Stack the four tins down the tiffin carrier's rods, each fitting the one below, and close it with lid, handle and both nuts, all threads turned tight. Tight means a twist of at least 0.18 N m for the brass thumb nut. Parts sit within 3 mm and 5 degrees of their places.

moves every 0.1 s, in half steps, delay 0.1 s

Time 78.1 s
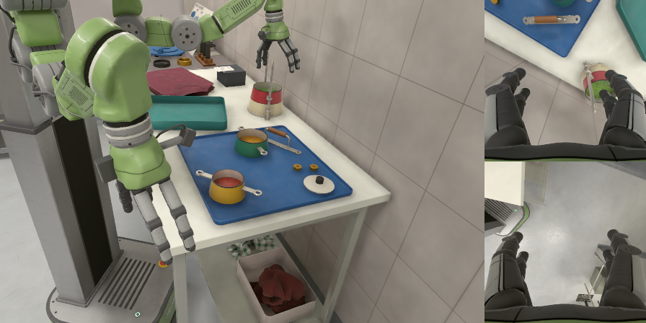C533 R472595349514599498560490420126t518426647i518574647m482574647r482426647e419564406 L536592545520598501423515561122t519569647i518431647m482431647r482569647e456566533

L475548412496488499500
L472548415496488505500
L466548417496488509500
L462548422497490514500
L458548427498490516500
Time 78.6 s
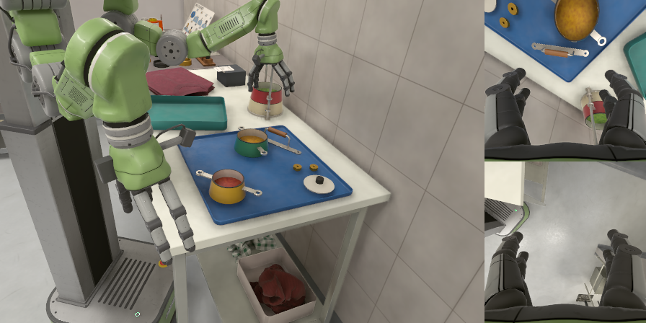C533 R472595349514599498560490420126t518426647i518574647m482574647r482426647e419564406 L528605522515599501416512552122t519569647i518431647m482431647r482569647e448574526

L457550431498490516500
L455554435498488516500
L457560442498490516500
L467572459497494512500
L479578477498496506500
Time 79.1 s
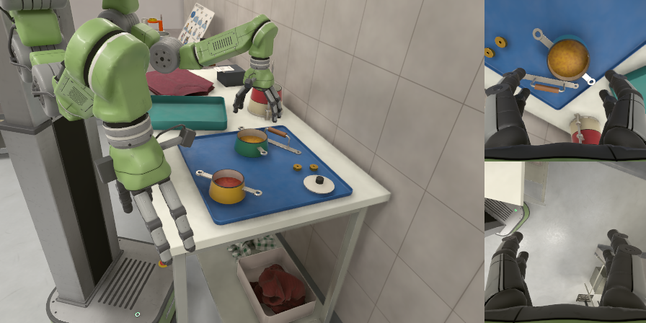C533 R472595349514599498560490420126t518426647i518574647m482574647r482426647e419564406 L518619507502600501411501545122t519569647i518431647m482431647r482569647e445579522

L489568491
L496552499
L497530501
hold
L499498502500500500500
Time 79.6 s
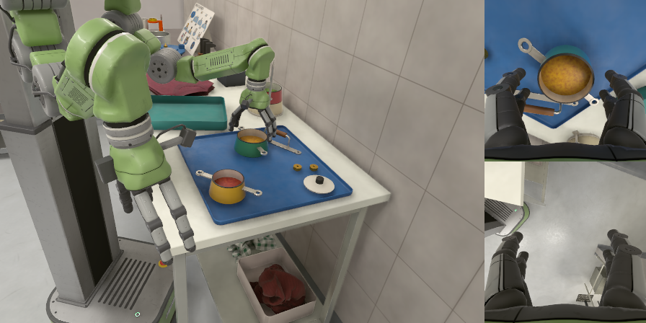C533 R472595349514599498560490420126t518426647i518574647m482574647r482426647e419564406 L516633505500600500410500544122t519569647i518431647m482431647r482569647e443587522

L499498502
hold
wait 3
L499500504
hold
L499500504
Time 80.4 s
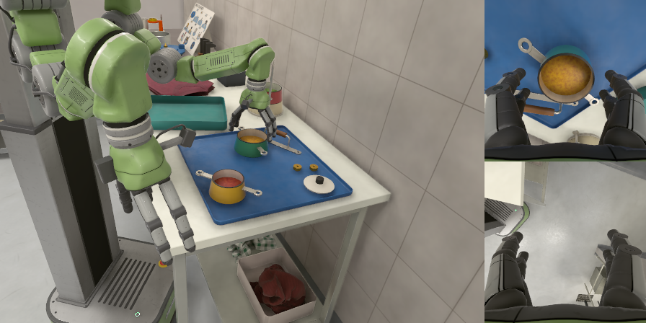C533 R472595349514599498560490420126t518426647i518574647m482574647r482426647e419564406 L516633505500600500410500544122t519569647i518431647m482431647r482569647e443587522

hold
hold
L500510506t500496500i500503500m500503500r500498500
L500524511t500495500i500505500m500505500r500496500
L501534509497500501500i500505500r500496500
L500538504t500498501i500505501m500504501r500496501
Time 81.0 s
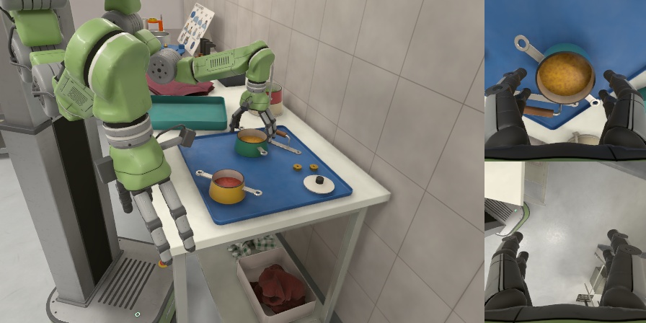C533 R472595349514599498560490420126t518426647i518574647m482574647r482426647e419564406 L516636506500600500410500544114t519565647i518434647m482435647r482566647e442589522

L499534502500500500500t500489502i500517503m500517503r500483503
L497530501t499500500i500502500m500502500r500499500e496504500
L497516501t500493501i500513501m500513501r500488501
Lt500490501i500516501m500515501r500482501
L497504503t500479502i500533500m500533500r500467501
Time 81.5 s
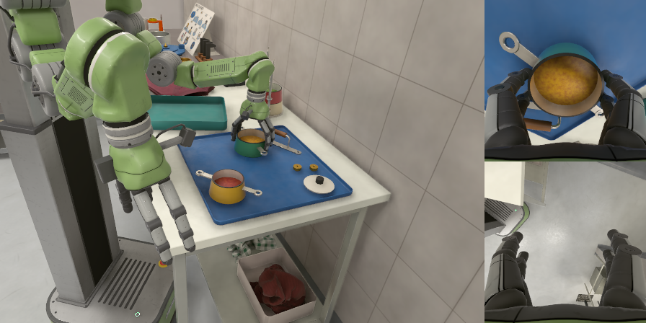C533 R471595349515599498559490420126t518426647i518574647m482574647r482426647e419564406 L517643506500600500410500544103t518561648i518441647m482441648r482560648e442590522

Lt500471500i500545496m500545496r500455497
Lt500471500i500546496m500545496r500454497
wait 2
L497482503
L497456503
L503420503
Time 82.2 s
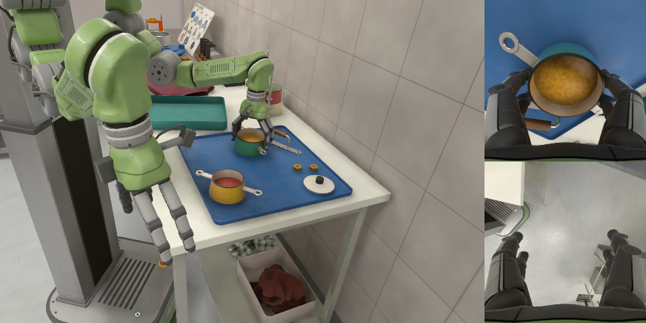C533 R472595349514599498560490420126t518426647i518574647m482574647r482426647e419564406 L517639507499600500410500544100t519560648i518443648m482443648r482559648e442589522

L505396504
L516388513500502500500
L530392523500504500500
L547402534500506500500
L558414543500508500500
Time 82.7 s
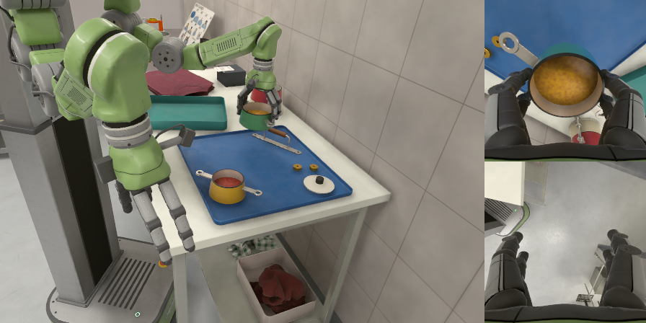C533 R471595349515599498559490420126t518426647i518574647m482574647r482426647e419564406 L521616510500600500411500546100t519560648i518443648m482443648r482559648e448579522

L562424551500510500500
L562426555500510500500
L558426560501510498500
L554424563501508498500
L553426567501508498500
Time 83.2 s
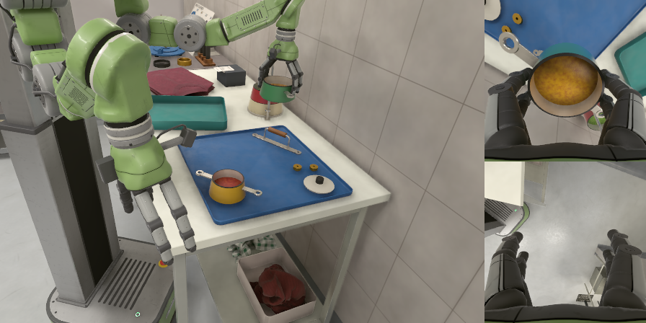C533 R472595349514599498560490420126t518426647i518574647m482574647r482426647e419564406 L537597523499600500415500553100t519560648i518443648m482443648r482559648e463561525

L551428572501510498500
L542436582501510498500
L532444591501510498500
L515456601501510498500
L502468608501512498500
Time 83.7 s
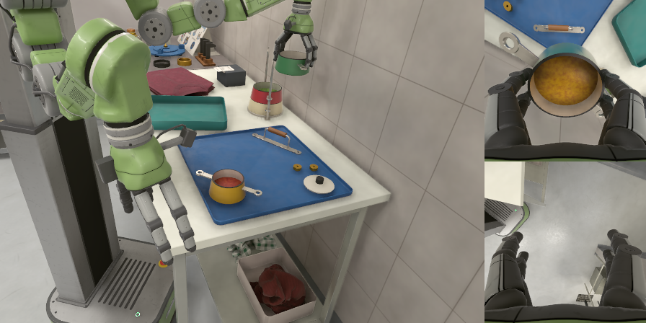C533 R472595349514599498560490420126t518426647i518574647m482574647r482426647e419564406 L549581544499600500420500560100t519560648i518443648m482443648r482559648e476545534

L485480612500512500500
Re503502499 L474488612500512500500e491472550
L467496609501510498500e487488549
L461496607501510498500
L454500604502510501500
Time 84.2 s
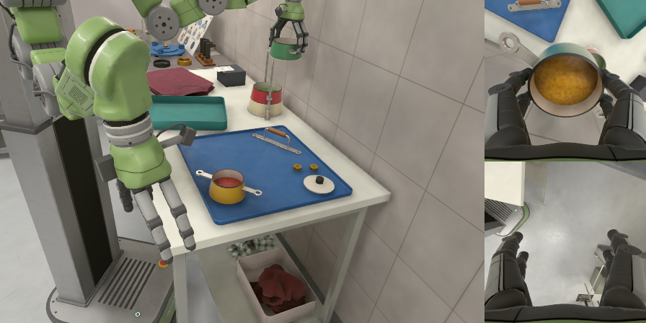C533 R472595350514599498559490420126t518426647i518574647m482574647r482426647e419564406 L543578576500600499428501569100t519560648i518443648m482443648r482559648e475538549

L451498599502510501500
L457516580500508500500
L467534556501506498500t499471500i501545496m501544496r501454496
L480546529
L490542509502502501500i501545496m501544496r501454496
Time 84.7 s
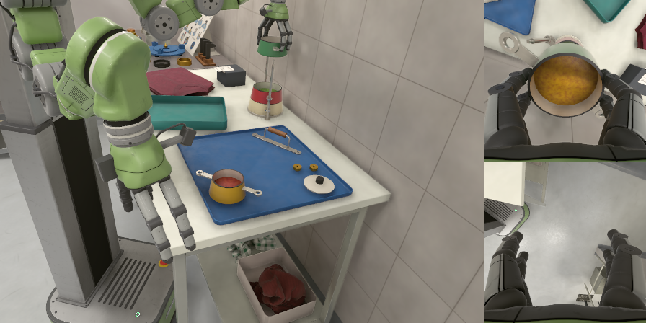C533 R472595350514599498559490420126t518426647i518574647m482574647r482426647e419564406 L534584595500600499432501574100t519560648i518443648m482443648r482559648e470542557

L496526499i501545496m501544496r501454497
Li501545496m501544496r501454497
Li501545496m501544496r501454496
Li501545496m501544496r501454496
Li501545496m501544496r501454496
Li501545496m501544496r501454497
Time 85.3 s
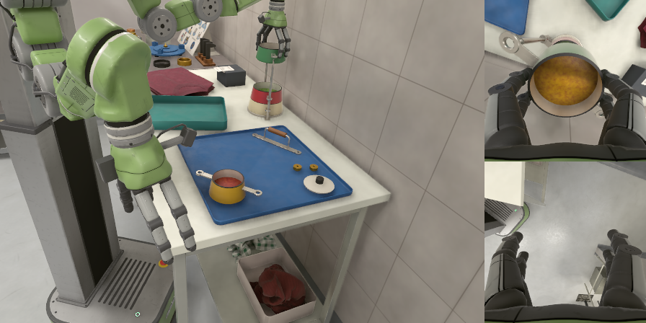C533 R472595350514599498560490420126t518426647i518574647m482574647r482426647e419564406 L534588595500600499433500574100t519560648i518443648m482443648r482559648e470545557

Li501545496m501544496r501454497
Li501545496m501544496r501454496
Li501545496m501544496r501454496
Li501545496m501544496r501454496
L496494499i501545496m501544496r502454497
L495494496i502545496m502544496r502454497
Li502545496m502544496r502454496
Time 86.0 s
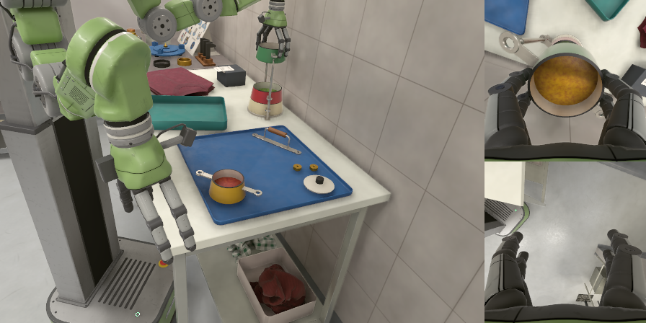C533 R472595350514599498560490420126t518426647i518574647m482574647r482426647e419564406 L534588595500600500433500574100t519560648i518443648m482443648r482559648e470545557

Li502545496m502544496r502454496
Li502545496m502544496r502454496
Li502545496m502544496r502454496
L498504499i502545496m502544496r502454496
L496518499501500498500i502545496m502544496r502454496
L496532499i502545496m502544496r502454496
L496538499i502545496m502544496r502454496
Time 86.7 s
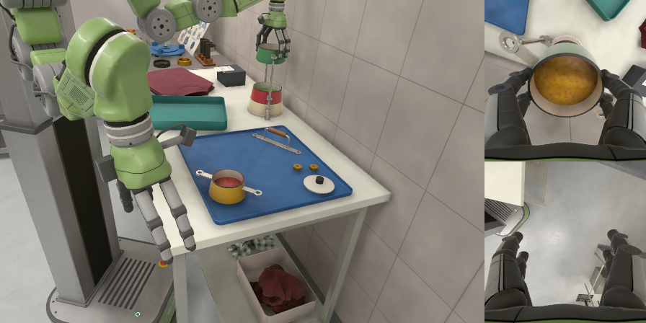C533 R472595350514599498560490420126t518426647i518574647m482574647r482426647e419564406 L534591594500600500433500574100t519560648i518443648m482443648r482559648e469548556

L496542499i502545496m502544496r502454496
L496550499i502545496m502544496r502454496
L498560499i502545496m502544496r502454496
L498570499i502545496m502544496r502454496
L496568499i502545496m502544496r502454496
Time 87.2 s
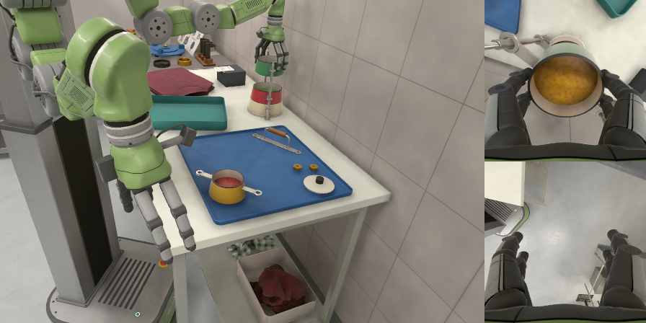C533 R472595350514599498560490420126t518426647i518574647m482574647r482426647e419564406 L534605594500600500433500574100t519560648i518443648m482443648r482559648e469558556

L496550499i502545496m502544496r502454496
L498534499i502545496m502544496r502454496
L498528499i502545496m502544496r502454496
L496520499i502545496m502544496r502454496
Li502545496m502544496r502454496
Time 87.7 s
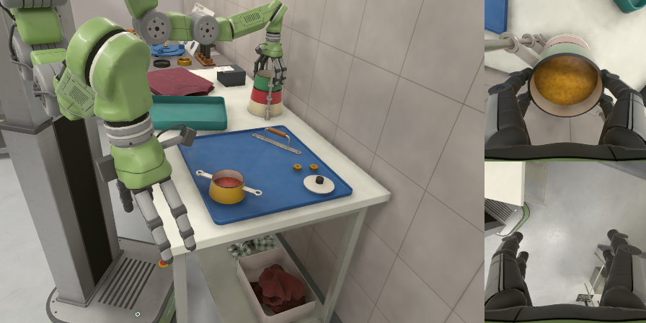C533 R472595350514599498560490420126t518426647i518574647m482574647r482426647e419564406 L534617594500600500433500574100t519560648i518443648m482443648r482559648e468563556

Li502545496m502544496r502454496
L498498499i502545496m502544496r502454496
Li502545496m502544496r502454496
Lt499472500i502545496m502544496r502454496
Li502545496m502544496r502454496
Li502545496m502544496r502454496
Li502545496m502544496r502454496
L498500499t499486502i501523501m501523501r501476502
Lt501500500i500500501m500500501r500500501
Lt500501500i500499500m500499500r500501500
Lt500501500i500499500m500499500r500501500
Lt500501500i500499500m500499500r500501500
Lt500502500i500498500m500498500r500502500
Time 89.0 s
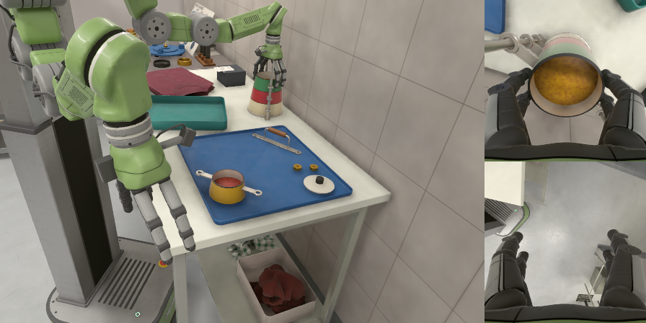C533 R472595350514599498560490420126t518426647i518574647m482574647r482426647e419564406 L534618594500600500433500574106t519563648i518440648m482440648r482562648e468564555

Lt500503500i500497500m500497500r500502500
Lt500502500i500498500m500499500
Lt500502500i500498500m500498500r500501500
Lt500500499i500498499m500498499r500500499
Li500498499r500500499
Li500498499m500498499r500501499
hold
L498486499t499504500i500496500m500495500r500505500
L498464499i500496500
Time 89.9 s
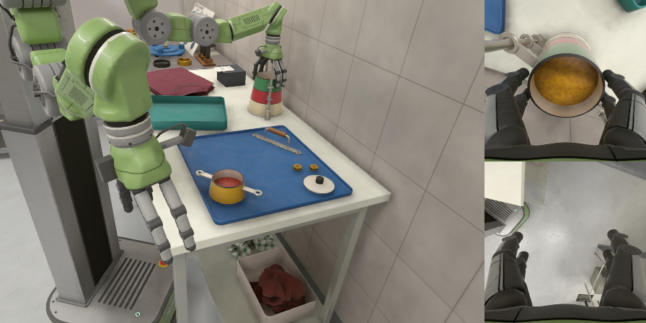C533 R472595350514599498559490420126t518426647i518574647m482574647r482426647e419564406 L534618594500600500433500574113t519565647i518436647m482436647r482564647e468564555

L498436499r500503500
L496412499
L496392499t500492500i500505500m500504500r500496500
L496384499t500493500i500505500
L501388492501500498500r500496500
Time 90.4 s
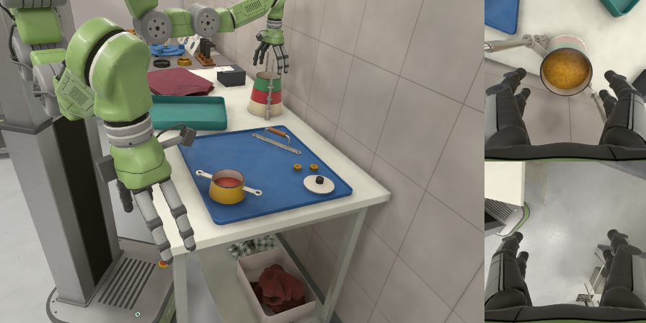C533 R472595350514599498560490420126t518426647i518574647m482574647r482426647e419564406 L534598594501600500433500574114t518565647i518434647m482434647r482566647e469552556

L508396475501502496500i500504500m500503500r500496500
L516424448503504493500t500499500m500503500r500496500
L527460418504506489500i500503500m500503500r500496500e496496457
L530496398504508484500i500504500m500503500e487526447
L529508391503508482500t500490502i500518502m500517502r500483502
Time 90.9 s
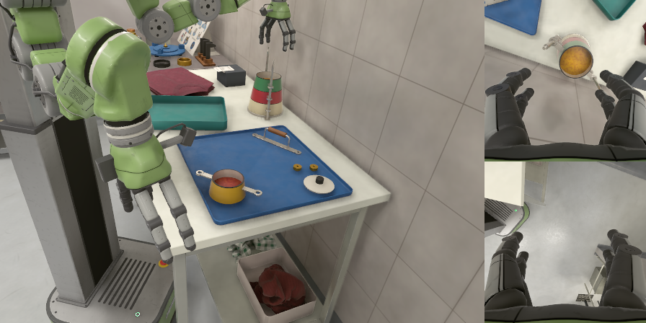C533 R472595350514599498559490420126t518426647i518574647m482574647r482426647e419564406 L538579584506600502435502576106t518561647i518439647m482438647r482561647e469544551

L523514391499508482500t500499500i500502500m500501500r500498500
L517516393497508481500t500491501i500513501m500513501r500486501
L512522395497508481500t500504498i500491498m500493498r500508498
L508526395497510481500t500503499i500492499
L502528393494510483500
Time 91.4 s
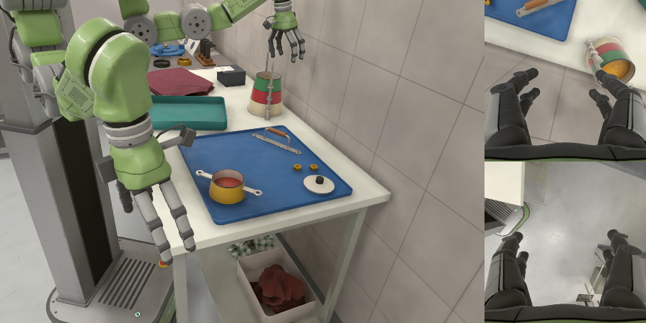C533 R472595349514599498559490420126t518426647i518574647m482574647r482426647e419565406 L545584553524597502442513581092t518556647i518448648m482446648r482553648e462560536

L498528393494508483500
L494528396495508481500r500502500
L490528397495508481500
L485526397494510483500
L480526399496510483500
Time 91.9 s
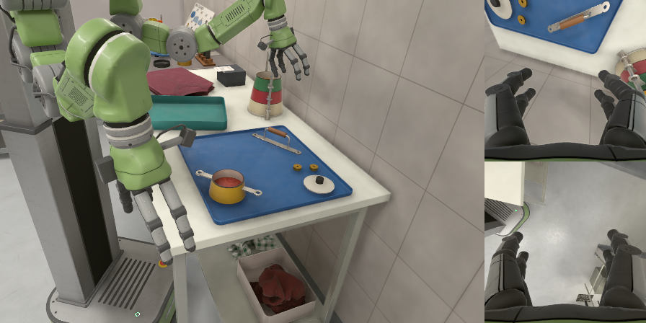C533 R472595349514599498560490420126t518426647i518574647m482574647r482426647e419565406 L545591525540592496452525584103t518559647i518440647m482441646r482560647e453575527

L475528402496508488500
L472528403499508493500e462522476
L470526404501508498500
L467526405501508503500
L462528407503506510500
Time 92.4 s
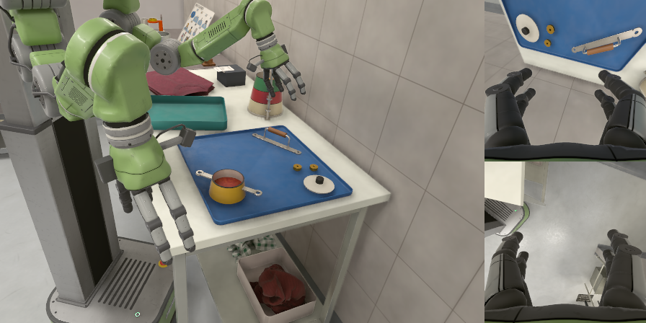C533 R472595349514599498559490420126t518426647i518574647m482574647r482426647e419564406 L539597501546588492459529587103t518559647i518440647m482440646r482560647e445580521

L459526408505506515500
L456524411506508517500
L451526413505508519500
L447524416505506519500
L444524419504506521500
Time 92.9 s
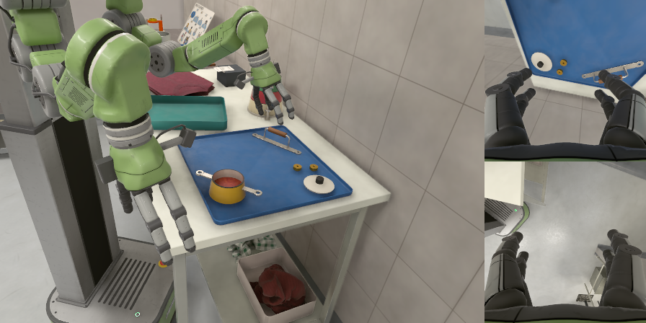C533 R472595349514599498560490420126t518426647i518574647m482574647r482426647e419565406 L527606475533594495462518590103t518559647i518440647m482440646r482560647e446578512

L443526423504508521500
L439526426504508521500
L436526429503508520500
L433524432503508520500
L431528436503508520500
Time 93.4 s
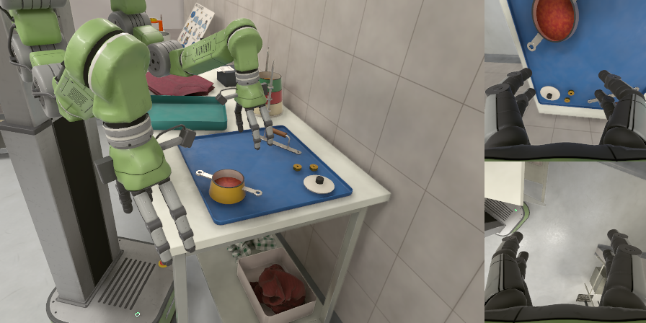C533 R472595349514599498559490420126t518426647i518574647m482574647r482426647e419564406 L511613455515599498465507593103t518559647i518440647m482440646r482560647e447576503

L431534442503506519500e497494471
L439550454502506516500e496504479
L456568469502504512500
L476572486499502508500
L491560496
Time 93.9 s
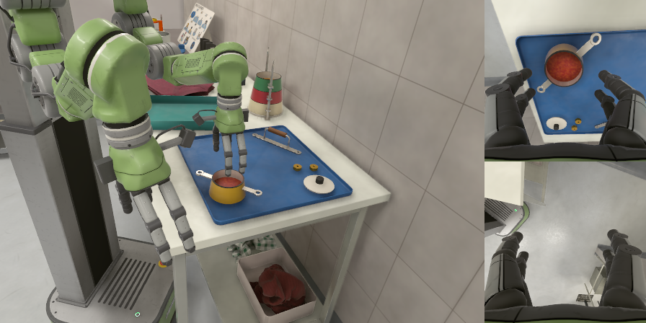C533 R472595349515599498559490420126t518426647i518574647m482574647r482426647e419564406 L496626442501600501469499595103t518559647i518440647m482440646r482560647e445579498

L497540501
L499518504
L499504504
hold
hold
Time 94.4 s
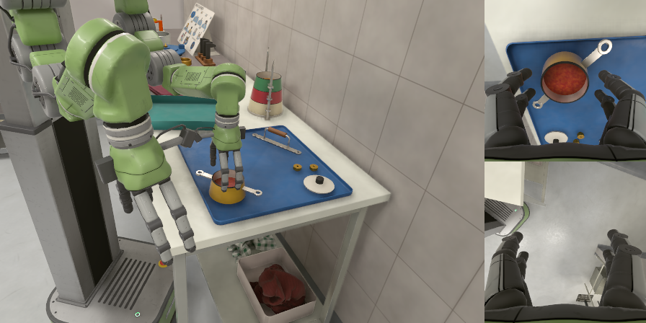C533 R472595349514599498560490420126t518426647i518574647m482574647r482426647e419564406 L496633442500600500469500595103t518559647i518440647m482440646r482560647e445581499

hold
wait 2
L500498504
L500500506
hold
hold
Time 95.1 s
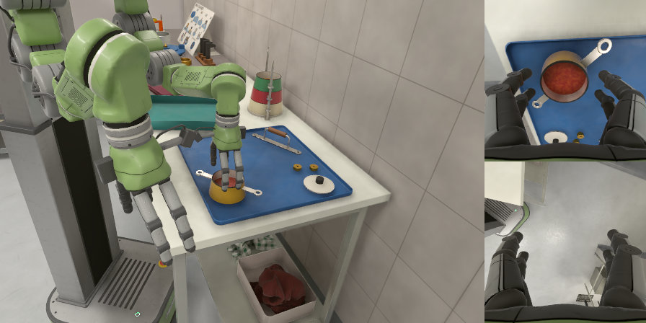C533 R472595349514599498559490420126t518426647i518574647m482574647r482426647e419564406 L496633442500600500469500595103t518559647i518440647m482440646r482560647e445581499

L499498502
hold
L503502503t500495500i500504500m500505500r500495500
L511510504500498500500
L514522503i500504500r500495500
L507532503i500504501m500505501r500496501
L501536503t500491501i500515501m500516501r500485501
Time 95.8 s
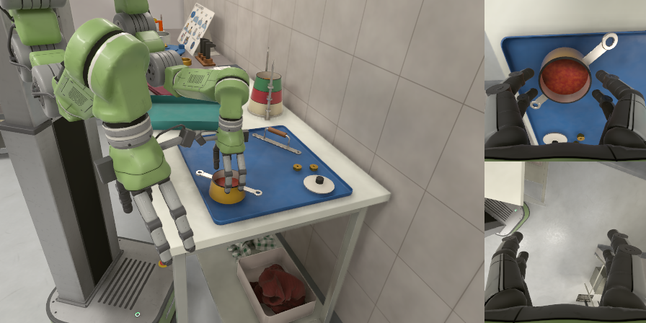C533 R472595349514599498559490420126t518426647i518574647m482574647r482426647e419564406 L498637442500600501468499595094t518555647i518444647m482445646r482555647e446582499

L499534504t501500500i500501500m500500501r500499500
L499524504t500495500i500509500m500508500r500491500
L496518505t500499500i500503500m500504500r500496500
Lt500487500i500523499m500524498r500478499
Lt500475498i500539494m500540493r500461494
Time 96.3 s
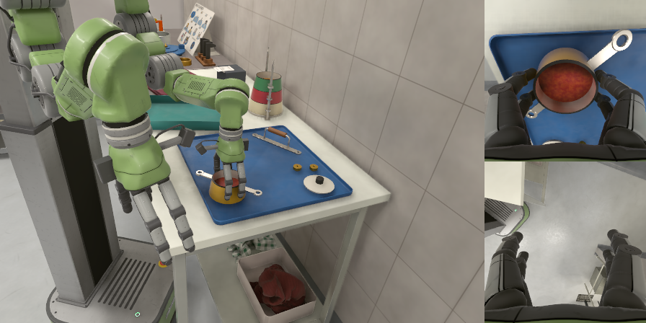C533 R471595349515599498559490420126t518426647i518574647m482574647r482426647e419564406 L499642442500600500468500595085t519552647i518450647m482451647r482551647e446584499

Lt500469496i500546490m500546489r500454490
Lr500454490
Li500544491
Lm500544490
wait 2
L497484503
L499458504
L501422503
L504402506500496500500
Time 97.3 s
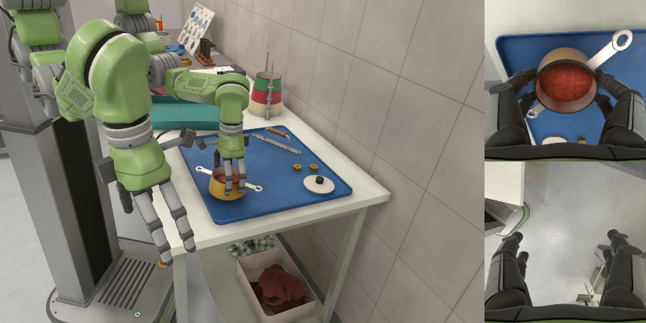C533 R472595349514599498560490420126t518426647i518574647m482574647r482426647e419564406 L499635443500600500468500595084t519551646i518451647m482452647r482550647e446582499

L519398518500490500500
L535406531500482500500
L552426547500474500500
L563444558500468500500
L566456566500466500500
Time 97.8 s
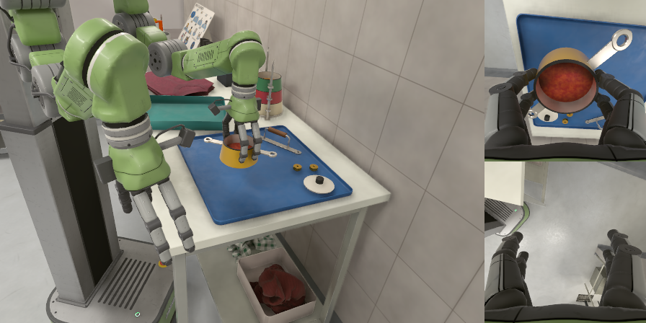C533 R471595349515599498559490420126t518426647i518574647m482574647r482426647e419564406 L507615450500600500455500589084t519551646i518451647m482452647r482550647e450574499

Re501502498 L565460569500466500500e532468517
L559462573501466498500
L556460574501466498500
L553462577502466501500
L553460582500466500500
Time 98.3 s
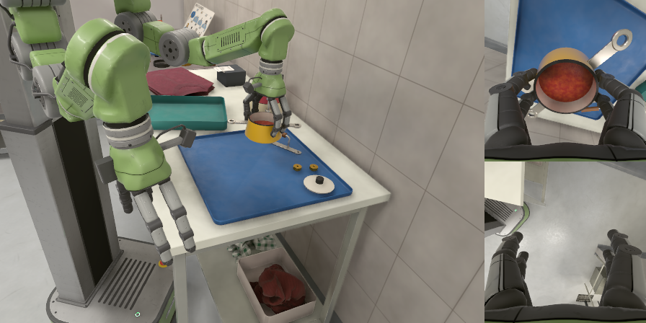C533 R472595349515599498560490420126t518426647i518574647m482574647r482426647e419565406 L525604470500600500427500569084t519551646i518451647m482452647r482550647e460565505

L548462584501466498500
L545462585501466498500
L542460588500466500500
L539462591500466500500i501544491m501544490r501454491
L534462591501466498500i501544491m501544490r501454491
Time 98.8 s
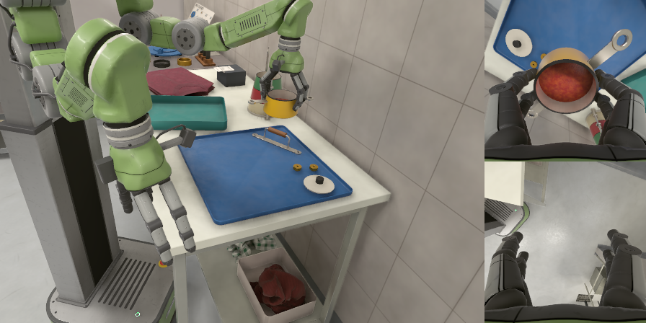C533 R472595349514599498560490420126t518426647i518574647m482574647r482426647e419565406 L536596490500600500411500546084t519551646i518451647m482452647r482550647e466560511

L530462592502468501500i501544491m501544490r501454491
L526460595500468500500i501544491m501544490r501454491
L523462598500466500500i501544491m501544490r501454491
L519462598501466498500i502544491m501544490r501454491
L516460599503466499500i502544491m502544490r502454491
